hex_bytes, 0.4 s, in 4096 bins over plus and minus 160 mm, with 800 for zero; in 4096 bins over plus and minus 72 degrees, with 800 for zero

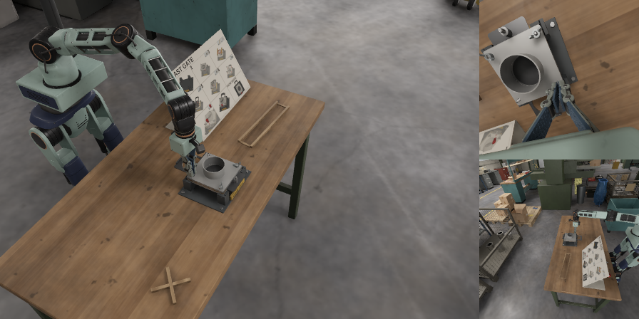R -181 1044 956, 1 100 0, -58 1 -82, 2. Base. Camera 1140, -1 72 69, 100 1 0

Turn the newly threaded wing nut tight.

7F97FD8007F17F96C3B76800800800
